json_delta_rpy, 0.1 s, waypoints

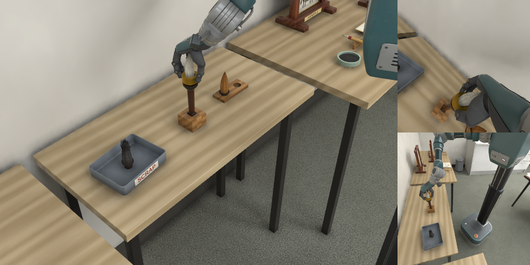R 529 -228 174, -1 1 -100, 96 -28 -1, 38, tips 15 21 124, 24 74 125, 6 74 125, -9 40 63, -21 39 57. Base. Camera 129 788 892, 27 -71 -65, -94 -33 -3

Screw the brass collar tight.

{"arm": {"position": {"x": 0.2, "y": -0.1, "z": 0.6}, "rotation": {"roll": -0.5, "pitch": 0.3, "yaw": -10.7}, "grip": 0.25, "thumb": {"thumb_x": 4.3, "thumb_y": 38.5, "thumb_z": -14.4}, "index": {"index_x": -2.2, "index_y": -21.3, "index_z": -5.4}, "middle": {"middle_x": -0.6, "middle_y": -20.6, "middle_z": -7.3}, "ring": {"ring_x": 0.0, "ring_y": 0.0, "ring_z": -2.1}, "little": {"little_x": 0.6, "little_y": 0.5, "little_z": -1.6}}}
